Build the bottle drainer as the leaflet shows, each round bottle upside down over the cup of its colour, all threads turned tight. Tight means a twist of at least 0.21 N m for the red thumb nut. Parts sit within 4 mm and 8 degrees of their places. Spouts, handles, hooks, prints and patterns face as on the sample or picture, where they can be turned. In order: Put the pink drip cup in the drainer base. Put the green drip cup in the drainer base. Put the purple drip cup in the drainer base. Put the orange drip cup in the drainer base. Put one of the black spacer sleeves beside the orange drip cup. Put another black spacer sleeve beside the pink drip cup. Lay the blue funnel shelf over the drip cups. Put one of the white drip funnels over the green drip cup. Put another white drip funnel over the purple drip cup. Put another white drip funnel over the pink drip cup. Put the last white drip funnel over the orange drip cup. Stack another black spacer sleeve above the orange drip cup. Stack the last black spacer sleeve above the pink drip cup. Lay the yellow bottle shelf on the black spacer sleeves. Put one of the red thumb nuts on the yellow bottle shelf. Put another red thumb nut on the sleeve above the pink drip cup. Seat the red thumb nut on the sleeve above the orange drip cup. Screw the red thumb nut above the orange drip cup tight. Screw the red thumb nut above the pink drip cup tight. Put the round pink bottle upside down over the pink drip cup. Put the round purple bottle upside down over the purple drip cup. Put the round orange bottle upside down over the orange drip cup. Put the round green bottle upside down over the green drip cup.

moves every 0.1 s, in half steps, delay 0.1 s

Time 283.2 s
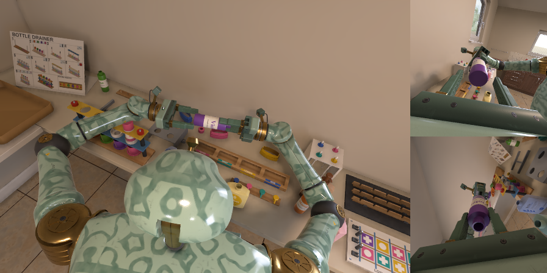C548 R525643394401499516506592538043e610666323 L507642396598499482482500402068e397647358

L529498494
L513498495
hold
hold
L500500500500500500471
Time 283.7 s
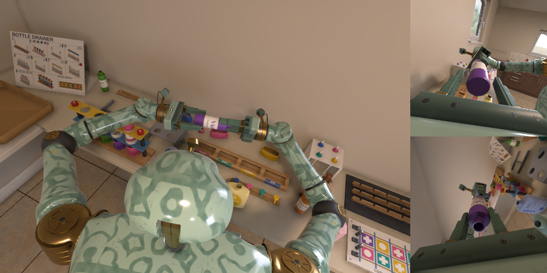C548 R525643394401499516506592538043e611665323 L512642395598499482482500402068e401646361

hold
L500498497
hold
hold
hold
R501498498500500500519
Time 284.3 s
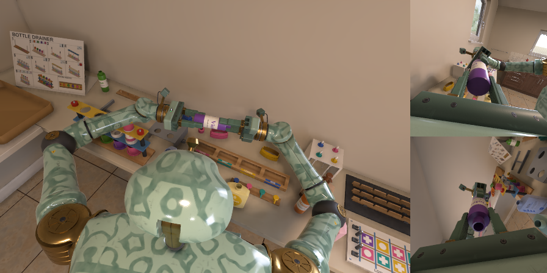C548 R525643394401499516505592538043e611665323 L512642395598499482482500402043e401646361

hold
hold
hold
R498500499
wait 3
R512498496 L486498502499500502500
R532500493 L467498508497500505500
